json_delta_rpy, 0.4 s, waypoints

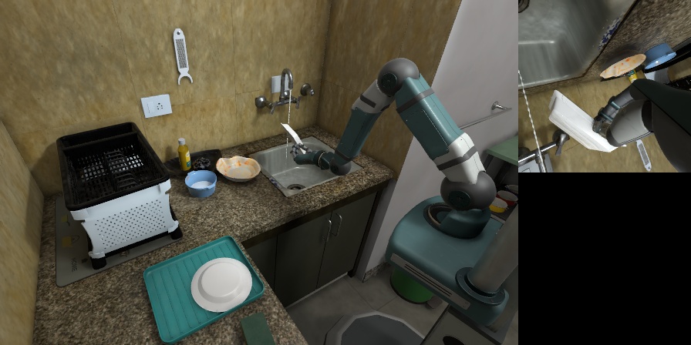R 660 -38 174, 83 -52 18, 54 69 -49, 0, tips 18 45 122, 22 55 126, 9 55 126. Base. Camera -20 775 762, 62 -54 -57, -65 -76 1

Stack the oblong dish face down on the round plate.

{"arm": {"position": {"x": -30.5, "y": 129.5, "z": 24.0}, "rotation": {"roll": -19.0, "pitch": 4.2, "yaw": 15.2}, "thumb": {"thumb_x": 2.7, "thumb_y": 32.3, "thumb_z": -19.3}, "index": {"index_x": -3.2, "index_y": -27.3, "index_z": -14.9}, "middle": {"middle_x": -4.5, "middle_y": -15.6, "middle_z": -9.0}}}
